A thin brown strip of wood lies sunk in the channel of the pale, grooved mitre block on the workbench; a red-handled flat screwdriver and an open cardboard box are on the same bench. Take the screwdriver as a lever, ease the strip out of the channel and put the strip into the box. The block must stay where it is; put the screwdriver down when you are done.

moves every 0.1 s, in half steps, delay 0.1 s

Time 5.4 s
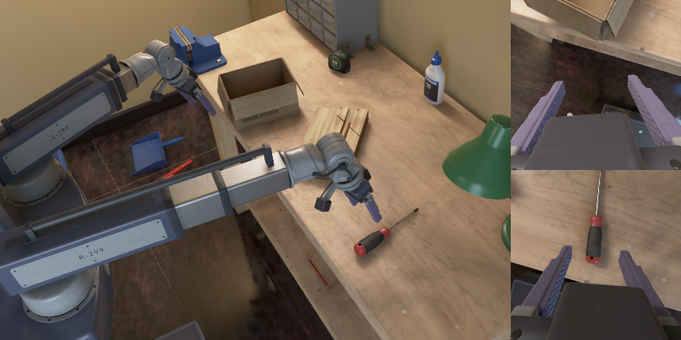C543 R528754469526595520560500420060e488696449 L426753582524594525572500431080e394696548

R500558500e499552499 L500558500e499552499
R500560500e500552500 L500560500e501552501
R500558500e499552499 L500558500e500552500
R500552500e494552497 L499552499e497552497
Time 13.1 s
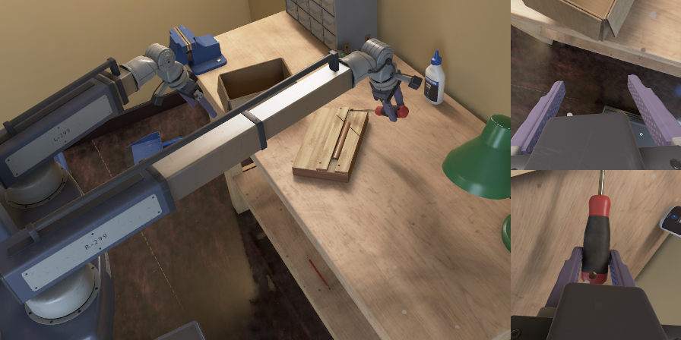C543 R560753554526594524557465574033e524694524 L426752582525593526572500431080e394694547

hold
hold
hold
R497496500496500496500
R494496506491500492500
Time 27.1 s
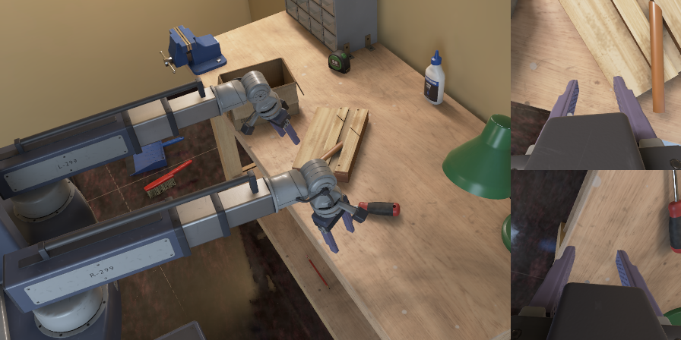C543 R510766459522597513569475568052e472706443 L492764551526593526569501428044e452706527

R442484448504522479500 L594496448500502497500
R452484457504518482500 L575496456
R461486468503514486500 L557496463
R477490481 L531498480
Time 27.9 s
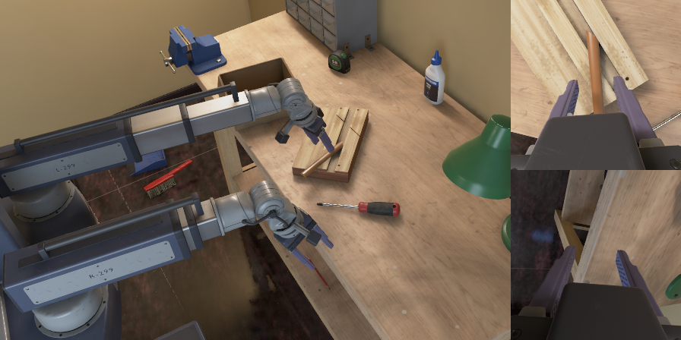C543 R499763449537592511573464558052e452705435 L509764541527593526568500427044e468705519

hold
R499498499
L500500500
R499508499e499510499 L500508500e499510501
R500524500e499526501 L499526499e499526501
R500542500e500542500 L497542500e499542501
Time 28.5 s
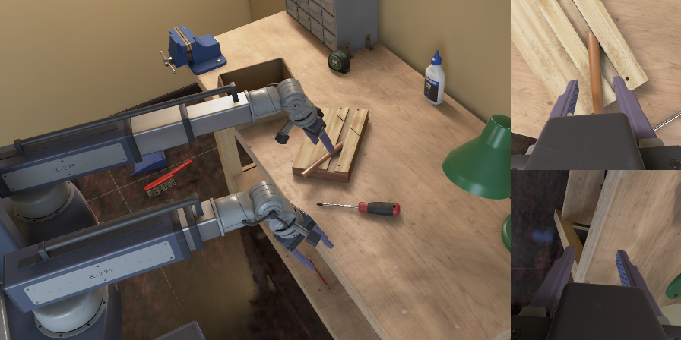C543 R499764449537592511573464558052e452706435 L509764541527593526568500427044e468706519

R500548500e500550500 L500548500e499550501
R499542501e499544501 L500542500e499544501
R499526501e497528500 L500526500e499528501
hold
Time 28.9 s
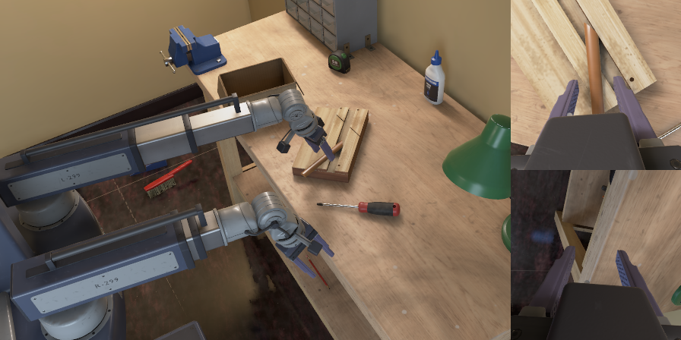C543 R499772449537592511573464558052e452714435 L509772541527593526568500427044e468714519

hold
hold
hold
L499500501500500500472
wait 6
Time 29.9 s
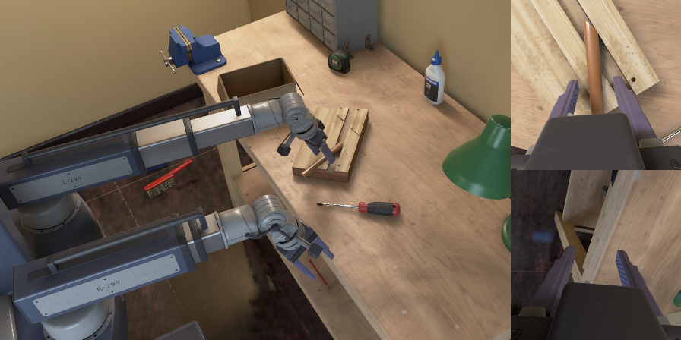C543 R499773449537592511573464558052e452716435 L509774541527593526568500427044e467716519

hold
hold
hold
hold
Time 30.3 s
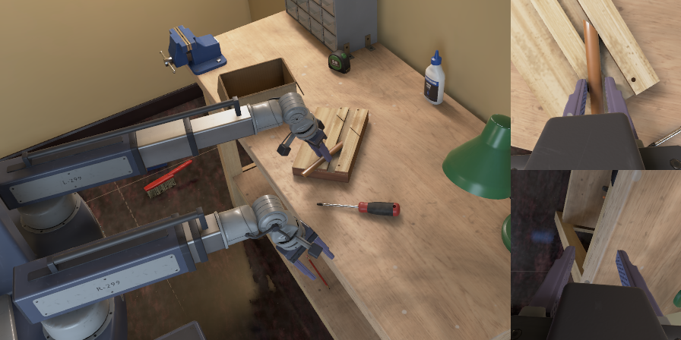C543 R499773449537592511573464558052e452716435 L509774541527593526568500427018e467716519

L499500501500500500497
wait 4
L500498500
R500490500e499492499 L500490500e497492500
R500476500e499480499 L500478500e497480500
R500460500e499462499 L500460500e499462501
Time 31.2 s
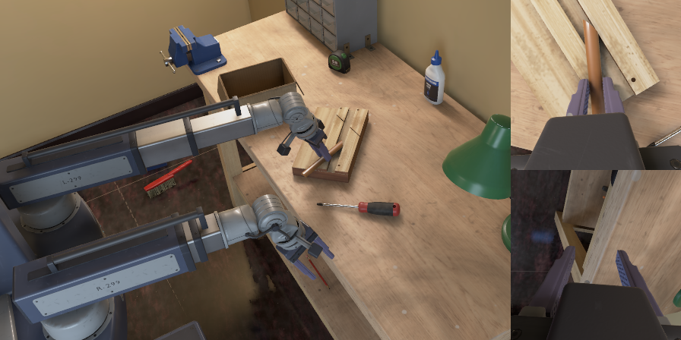C543 R500772449537592511573464558052e452714435 L509772541527593526568500427017e468714519

R497446500e496454499 L497446500e496454499
R497434500e490448499 L497434500e491448495
R499434499e491448497 L499434499e493448496
R500434500e494448497 L500434500e494448497
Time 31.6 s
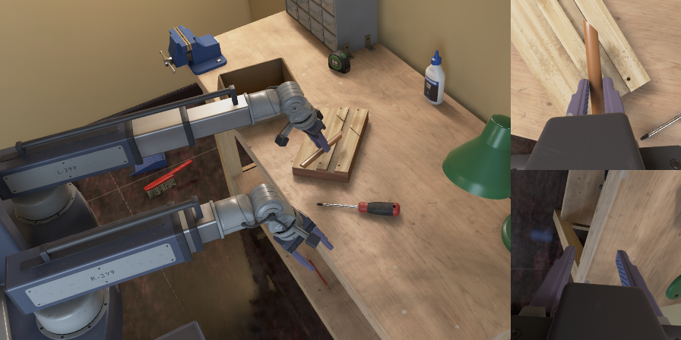C543 R499762449538592512573462558052e451705435 L509762541528592527568500427017e467705519

R500436500e497450500 L500436500e497450500
R499436501e497448500 L500436500e497448500
R499436501e497448500 L500436500e497448500
R500436500e497448500 L500436500e497448500
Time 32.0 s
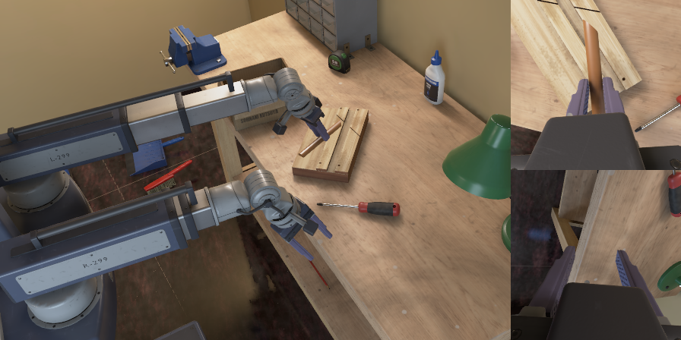C543 R499752449539591512572462557052e451695435 L509752541529592527568500427017e467695519

R500438500e500448500 L500438500e499448501
R499440499e500448500 L500440500e499448501
R499446499e504448501 L499446501e503448506
R500460500e506458503 L497460500e503458506
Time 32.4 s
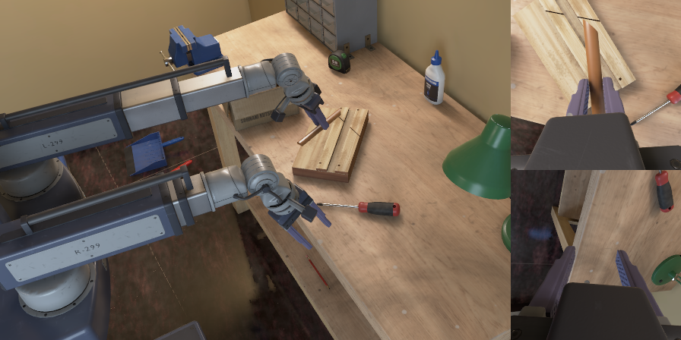C543 R499742449538592512573463558052e452685435 L509743541528592526568500427017e467685519

R500478500
L500494500
hold
L500498500
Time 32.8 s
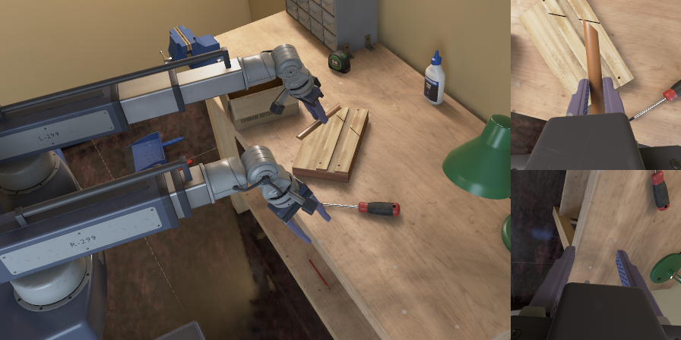C543 R499740449537592511573463558052e452682435 L509740541527593526568500427017e467682519

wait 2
L492500526500504503500
L484502554499508507500
L471504588497512511500
L464506604497514514500
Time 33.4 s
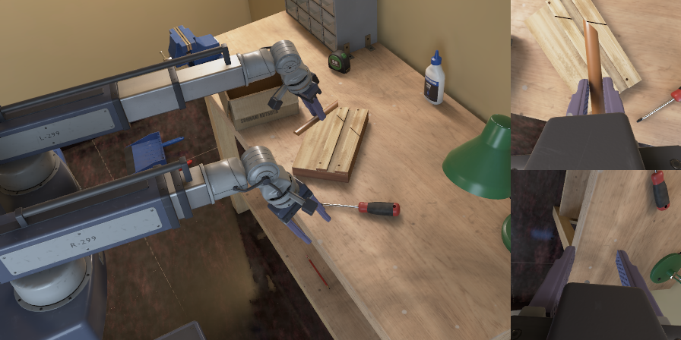C543 R499740449537592512573463558052e452682435 L507741549525594524565502424017e467682527

L459506613497518514500
R499498501 L454506611497518514500
L450506610496518513500
L447506610495518511500
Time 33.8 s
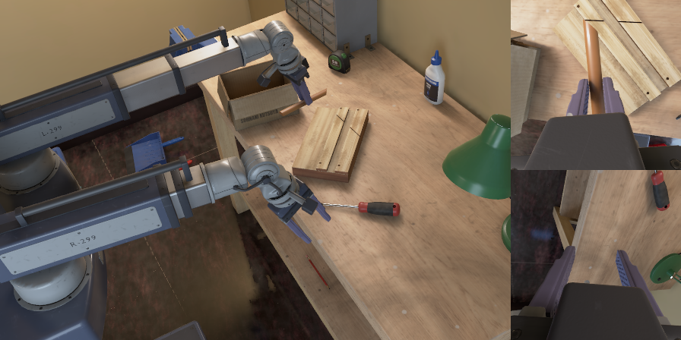C543 R499740449537592511573464558052e452682435 L498742570519596519556506417017e464682547

L444504607496518510500
L440504606495518509500
L437504603495518509500
L436502602494520506500
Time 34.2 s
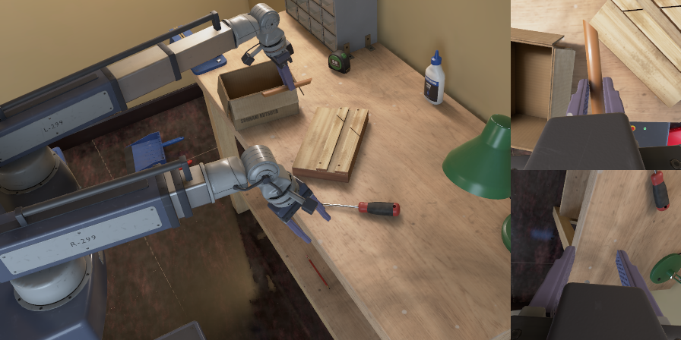C543 R499740450537592511573464558052e452682435 L489743588516598514547505412017e459682563

L431502601494520506500
L430502596493520504500
L431500589493518504500
L434500581494518503500
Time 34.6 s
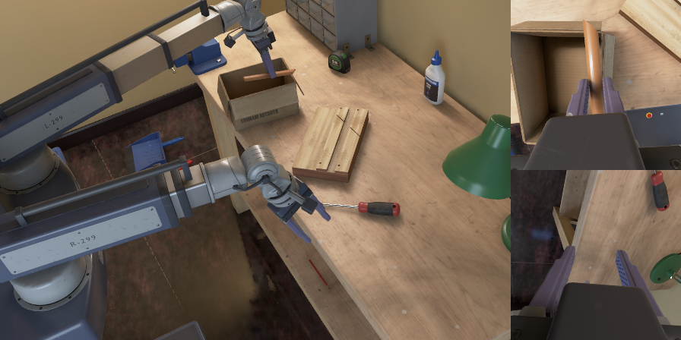C543 R499740450537592511573464558052e452682435 L474744609514599507533502406017e447682587

L443500565496514502500
L456498549497512500500
L475498526
hold
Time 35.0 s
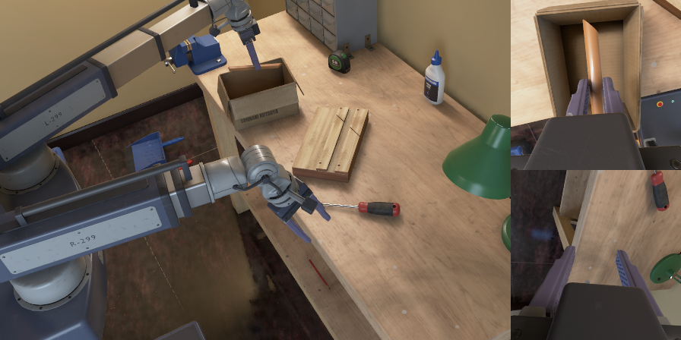C543 R499740450537592511573464558052e452682435 L466744618514599504526500403017e441682597

hold
hold
hold
L500500500
R499506499e499508499 L500506500e500508503
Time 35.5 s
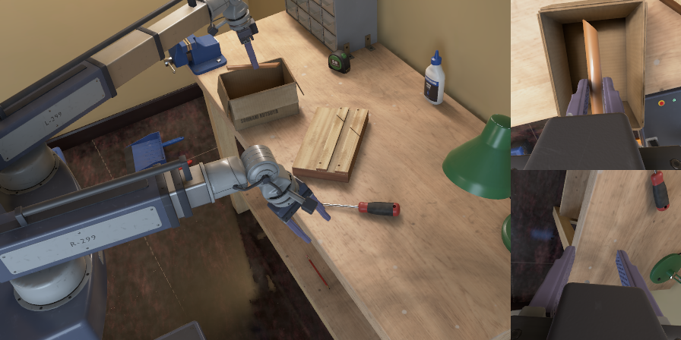C543 R499740450537592511573464558052e452682435 L465744619514599504525500403017e440682598

R499518499e499520499 L500518500e500520503
R501532499e499534499 L499532499e499534501
R501546499e503542500 L499546499e501542501
R500558500e506550503 L499558499e503550503
